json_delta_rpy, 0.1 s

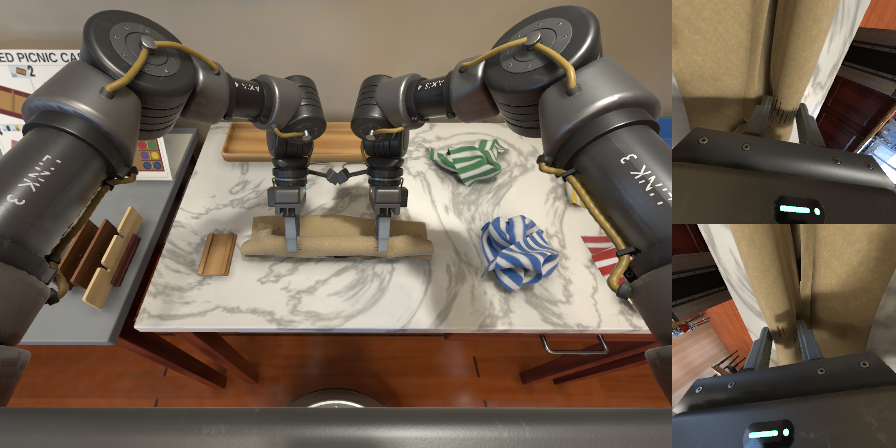R 463 -93 859, -60 0 -80, 80 -1 -60, 35. L 464 89 858, -60 0 -80, -80 1 60, 35. Base. Head 0 54. Camera 123 0 1397, 58 0 -81, 0 -100 0

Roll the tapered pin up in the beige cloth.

{"right": {"position": {"x": 0.6, "y": -0.1, "z": 1.3}, "rotation": {"roll": 0.0, "pitch": -0.3, "yaw": 0.0}, "grip": 0.27}, "left": {"position": {"x": 1.0, "y": -0.1, "z": 1.3}, "rotation": {"roll": 0.2, "pitch": -0.5, "yaw": 0.0}, "grip": 0.26}}
